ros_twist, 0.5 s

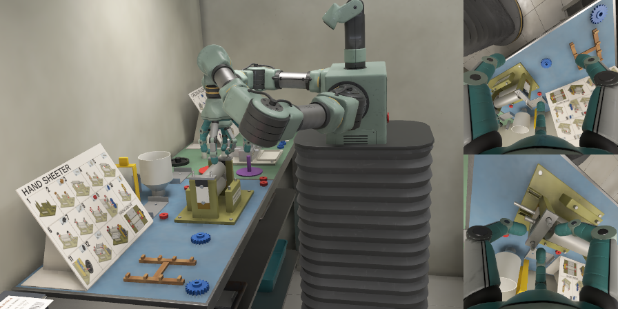R 477 -10 165, -1 5 -100, 0 100 5, 49, tips 0 -33 133, 28 16 133, -28 16 133. L 362 350 278, 0 0 -100, 0 100 0, 124, tips 0 69 147, 61 -35 147, -61 -35 147. Base. Camera -42 1666 669, 26 -92 -28, -96 -26 -7

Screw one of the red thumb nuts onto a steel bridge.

right_twist: {linear: {x: -0.076, y: -0.207, z: 0.090}, angular: {x: -0.03, y: -0.01, z: 0.00}}
right_gripper: {position: 0.049}
right_thumb: {thumb_x: 0.000, thumb_y: 0.000, thumb_z: 0.000}
right_index: {index_x: 0.000, index_y: 0.000, index_z: 0.000}
right_middle: {middle_x: 0.000, middle_y: 0.000, middle_z: 0.000}
left_twist: {linear: {x: 0.200, y: -0.123, z: -0.058}, angular: {x: 0.01, y: 0.00, z: -0.14}}
left_gripper: {position: 0.090}
left_thumb: {thumb_x: 0.000, thumb_y: -0.022, thumb_z: 0.001}
left_index: {index_x: -0.035, index_y: 0.021, index_z: 0.000}
left_middle: {middle_x: 0.033, middle_y: 0.020, middle_z: 0.001}
cmd_vel: {linear: {x: 0.000, y: 0.000}, angular: {z: 0.000}}
